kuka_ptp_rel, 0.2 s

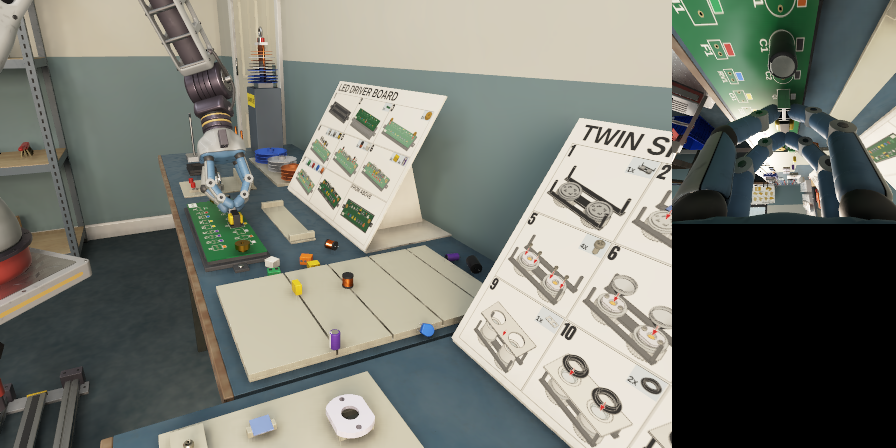R joints 15 31 120 -35 51 59, 660 -212 55, -36 -36 -86, 69 -72 1, 7, tips 19 -11 146, 18 12 146, -18 6 146, -18 -4 146. Torso joints 361. Base. Camera -45 -692 339, 87 32 -37, 35 -94 0

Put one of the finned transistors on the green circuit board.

PTP_REL {A1 -0.01, A2 -0.11, A3 -0.03, A4 0.07, A5 0.11, A6 -0.10}
GRIP(0.0)
SET_thumb({thumb_x -0.5, thumb_y -10.9, thumb_z 5.2})
SET_index({index_x 0.0, index_y 14.1, index_z 7.1})
SET_middle({middle_x 0.0, middle_y 13.9, middle_z 8.7})
SET_ring({ring_x 0.0, ring_y -14.0, ring_z 9.6})
